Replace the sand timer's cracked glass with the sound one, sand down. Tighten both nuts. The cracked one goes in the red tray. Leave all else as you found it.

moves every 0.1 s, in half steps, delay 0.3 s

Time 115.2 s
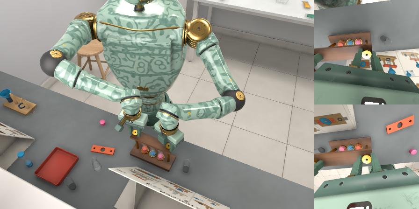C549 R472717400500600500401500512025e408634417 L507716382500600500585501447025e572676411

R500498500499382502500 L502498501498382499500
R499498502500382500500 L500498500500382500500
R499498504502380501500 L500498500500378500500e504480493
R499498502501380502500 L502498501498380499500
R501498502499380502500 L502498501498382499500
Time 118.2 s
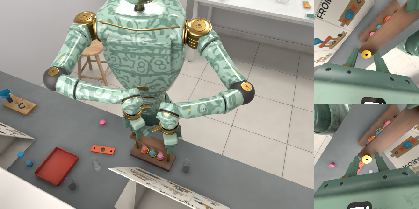C549 R472717400500600500532500405046e404649417 L507716382500600500511500599046e575663407

R500498500500620500500 L500500500500620500500
R500498500498620499500 L500500500500620500500
R499498502499620498500 L499500502501620498500e492528506
R499498502499620498500 L499498502501620498500
R500498500501620498500 L499500502500618500500
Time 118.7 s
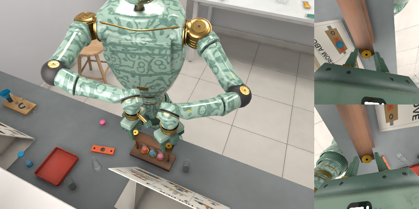C549 R472716400500600499431499428046e406641417 L507716382499600500593500536046e574670409

R500498500501618498500 L500500500500618500500
R500498500498620499500 L500500500500620500500e489530511
R499500502498620499500 L500498500500620500500
R499500502499612498496 L499498502502612501496
R500498500499578498500e508482502 L499500502501578498500
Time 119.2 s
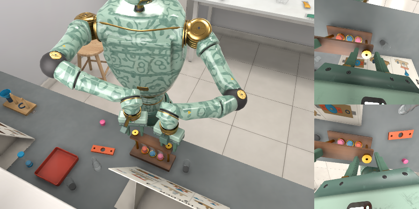C549 R472716400500600500408500540046e409631417 L507716382500600500566500425046e572677411

R500498500500540500460 L499500502500542500460
R500498500500514500460 L499500502500514500460
R500498500500504500490 L499498502500504500490
R500498500500500500490 L499498502500500500490
R500498500500498500490 L499498502500500500490
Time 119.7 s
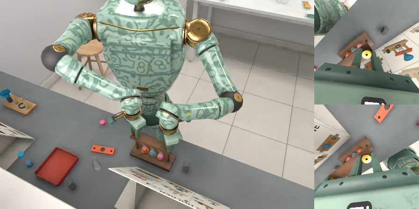C549 R472716400500600500438500579026e412627417 L507716382500600500522500403026e570680412

hold
R500498500500500500500
hold
hold
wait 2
R501498502500452500500 L499498502500450500500e502494499
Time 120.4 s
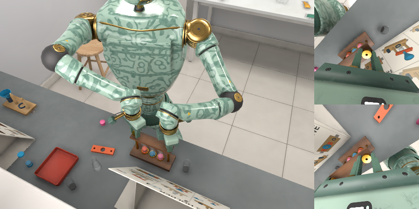C549 R472716400500600500438500579026e412627417 L507716382500600500522500403026e570680412

R501498502500402500500 L499498502500402500500
R501498502502382501500 L500498500500382500500
R501498502501380502500 L500498500498382499500
R502498501501380502500 L501498502498380499500e510476492
R501498502501380502500 L501498502498380499500
R501500502501380502500 L500498500498380499500
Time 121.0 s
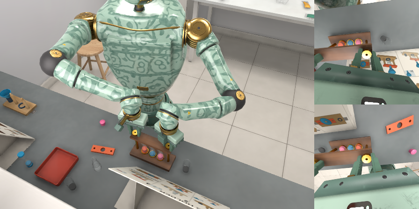C549 R472716400500600499401500512026e408634417 L507716382500600501585501447026e572675410

R501500502501378502500 L500498500498380499500
R502500501501378502500 L500498500498380499500
R502500501499382502500 L502498501498380499500e504480493
R501498502500380500500 L502498501498380499500
R501498502500380500500 L500498500500380500500
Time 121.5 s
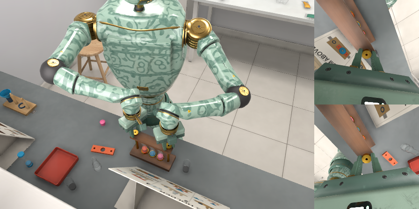C549 R472716400500600500444500417026e405643417 L507716382500600500586500551026e574668408

R501500502502380501500 L500498500500380500500
R501500502500378500500 L502498501498378499500
R502500501500380500500 L502498501498380499500
R502498501501380502500 L502498501498380499500e501484496
R501500502500382500500 L500498500498382499500
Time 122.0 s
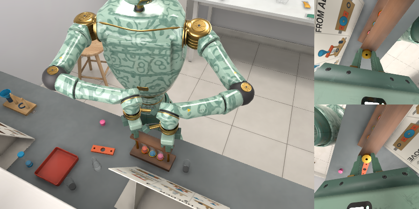C549 R472716400500600500549500413026e403651418 L507716382500600501493499600026e575662406

R501500502500380500500 L500498500498380499500
R501500502502380501500 L500498500498380499500
R501498502502388501500 L502498501498388499500
R501498502500420500500 L502498501498422499500
R501500502500458500520 L502498501498458499520
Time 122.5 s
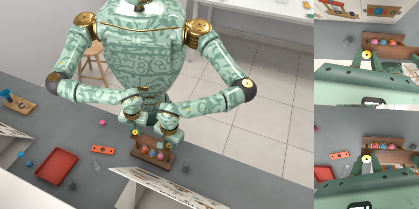C549 R472716400500600500600500503026e403659419 L507716382500600501408499539026e576657405

R501500502500486500500
hold
R500498500
R500498500500508500500 L499500502500508500500
R500498500500548500500e500494500 L499500502500548500500
